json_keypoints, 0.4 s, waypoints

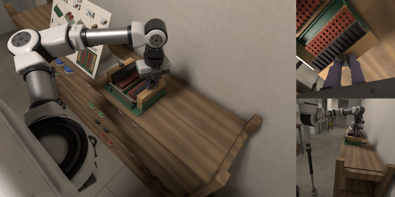R 628 88 97, 0 -1 -100, 86 -52 1, 17. Base. Camera 265 -187 595, 48 38 -79, 66 -75 4
{"arm": {"points": [628.5, 90.2, 216.7, 612.2, 98.1, 96.6, 644.3, 78.8, 96.8]}, "base": [0.0, 0.0, 0.000]}

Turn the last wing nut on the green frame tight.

{"arm": {"points": [627.7, 90.3, 217.0, 618.9, 94.2, 97.0, 635.6, 83.2, 97.1]}, "base": [0.0, -0.1, 0.000]}
